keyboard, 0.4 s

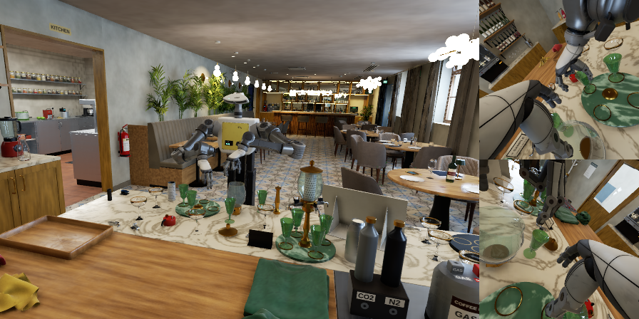R -181 507 1656, -1 100 0, 37 1 -93, 83, tips 11 2 134, 25 101 135, 7 101 136, -11 43 71. L -31 437 1685, -1 100 0, 72 0 69, 83, tips 11 -1 134, 26 -100 136, 7 -100 135, -11 -43 71. Base. Camera 702, 1 21 98, 100 -3 0

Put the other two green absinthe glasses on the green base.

R> d62 f1 s39 q4 L> d93 f1 w18
